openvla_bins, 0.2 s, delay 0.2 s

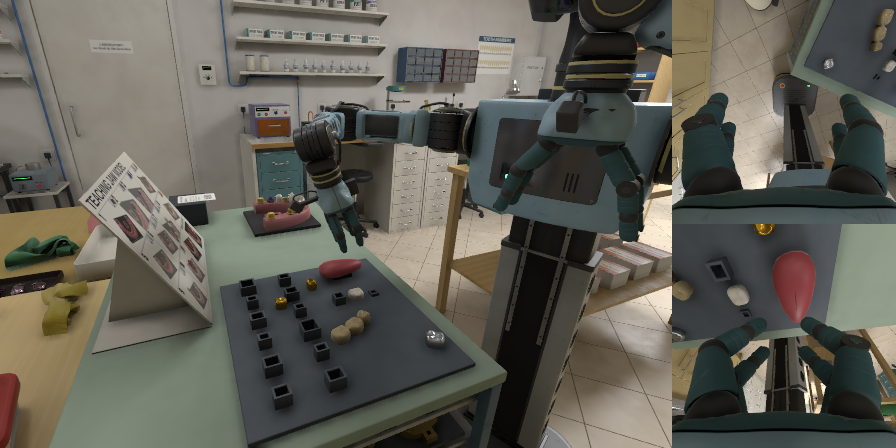R 26 31 749, 30 85 43, -24 -37 90, 34, tips 19 -25 131, 19 25 132, -19 25 131, -19 -25 131. L 275 -17 416, 0 93 37, -69 -27 67, 112, tips 19 66 131, 19 -66 131, -19 -66 131, -19 66 131. Base. Camera 418, 0 -93 -37

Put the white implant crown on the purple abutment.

134 144 122 127 125 128 78 128 128 128 128 128 128 128 128 128 128 128 128 128 128 128 128 128 128 255 128 128 128 128 128 128 128 128 128 128 128 128 128 128 128
